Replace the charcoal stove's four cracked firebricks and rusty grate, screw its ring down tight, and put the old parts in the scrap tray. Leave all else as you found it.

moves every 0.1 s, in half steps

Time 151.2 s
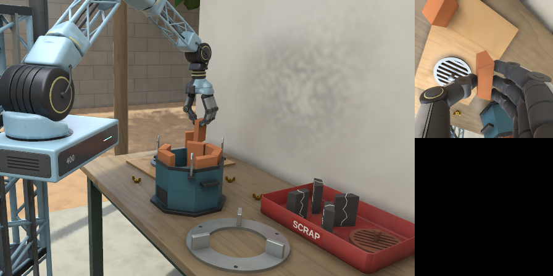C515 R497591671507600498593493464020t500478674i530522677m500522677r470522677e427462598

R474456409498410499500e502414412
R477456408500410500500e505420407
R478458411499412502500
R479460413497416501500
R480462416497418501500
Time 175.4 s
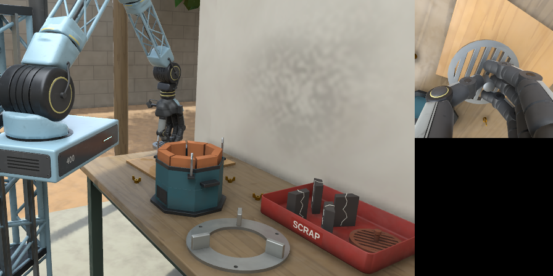C515 R468608654505600508551491585009t500489673i530506674m500521680r470505674e424452589

R526408410500502500500t500519490i500496498m500479492r500495498
R528410406500502500500t500517491r500497499
R527414403500502500500t500518491i500497499m500475491r500497499e485438410
R529422400500504500500
R529432395m500474490r500498500
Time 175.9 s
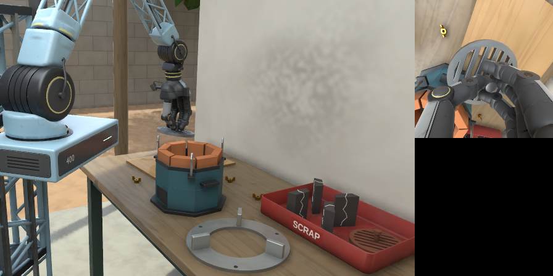C515 R475587629505599509553489584008t500492672i530502673m500523681r470501673e421435565

R533444388498502499500
R534458382499502497500t500516492i500498500m500472489
R534472379501504498500
R535484378
R535492380500502500500m500471489r500499500
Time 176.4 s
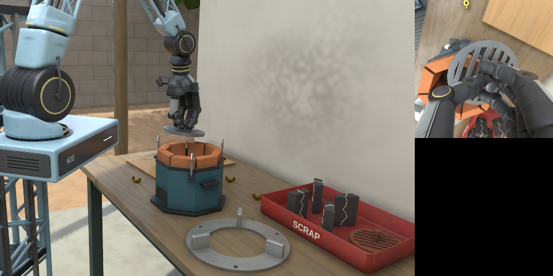C515 R484580598506599510555488583007t500492672i530500672m500523681r470500673e420426543

R534498382500502500500
R529500397
R521500423498502499500
R512498457
R504498484
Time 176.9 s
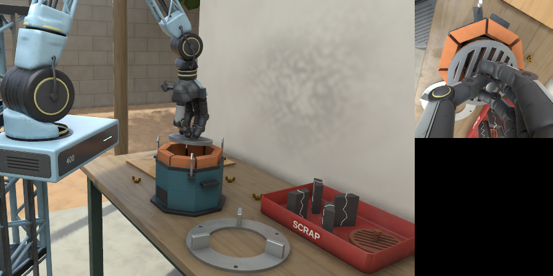C515 R490581577507599510556488582007t500492672i530500672m500523681r470499673e422423533

hold
Ri500499500m500470488r500499500
hold
hold
R497512501e505504516
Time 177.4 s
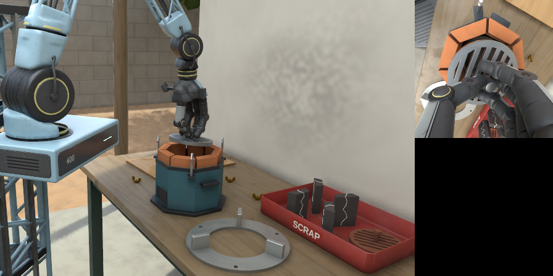C515 R490581578507599510556488582007t500492672i530499672m500523681r470498673e422423533

R496530503e516512529
R498548504
R499556502
R498562499
R498562499
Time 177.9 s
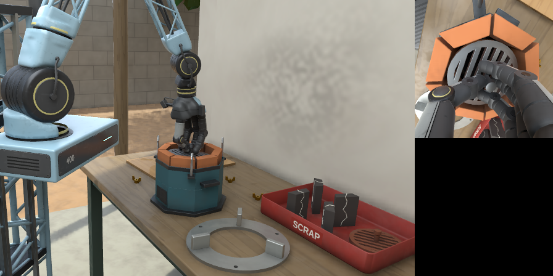C515 R490597578507599510556488582007t500492672i530499672m500522681r470498673e431428543

R499552497
R499538497
R498528499
R496522498
R496520495t500516493m500469487
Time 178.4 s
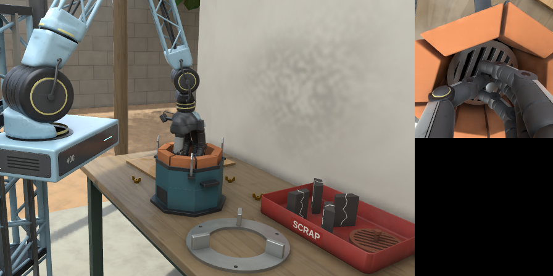C515 R490607578507599510556488582007t500492673i530499672m500522681r470498673e441433548

R495516493
R496510495
R497502496t500518491i500499500r500499499
hold
hold
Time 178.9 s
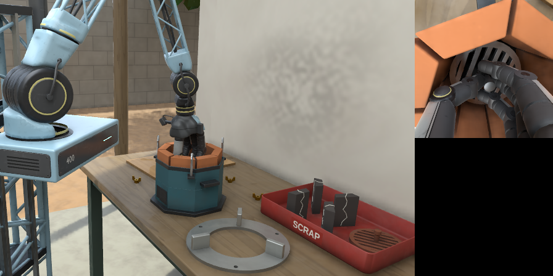C515 R489609578507599510556488582008t500491674i530498672m500522681r470497672e444435548

hold
R496502498t500515493m500479492
R498504499499500502500t500505498m500491498
R498502499t500499500i500501500m500500501
R500500500497500501500m500501500r500501500
R499500502496500503500t500499500i500502500r500502500
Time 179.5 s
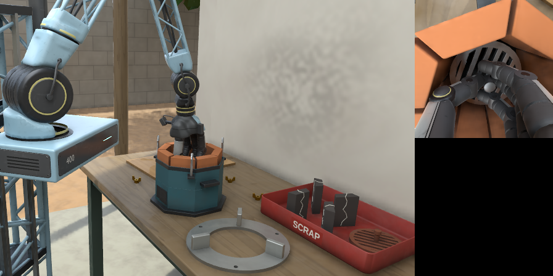C515 R489609578506599510556489582011t500490675i530499672m500524681r470497672e444435549

R501500503t500499499i500502500m500501499
R501498503497500501500t500497500i500504501m500502500r500504501
R503494504497500501500t500491501i500512503m500505499r500512503
R501474503t500486501i500518504m500505498r500519504
R503452499t500481500i500520504m500506498r500521504
